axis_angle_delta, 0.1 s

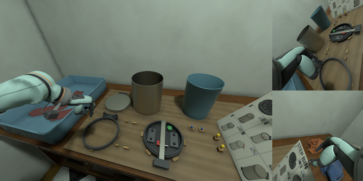R 560 -457 1133, 34 25 -91, 61 -79 1, 19, tips 13 18 105, 13 61 105, 5 37 62. L 421 298 1015, 0 0 -100, -87 50 0, 0, tips 18 -37 67, 14 -41 105, 5 -36 62. Base. Camera 182 24 1332, 79 24 -56, 26 -96 -5

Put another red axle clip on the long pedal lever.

right position: 0.0 0.1 0.0; gripper: 1.9; thumb: 0.0 0.0 0.0; middle: 0.0 0.0 0.0
left position: 0.0 0.1 0.0; rotation: -1.00 0.00 0.01 0.1; thumb: 0.1 0.0 0.0; index: 0.0 0.0 0.0; middle: 0.0 0.0 0.0
base: 0.0 -0.2 0.1
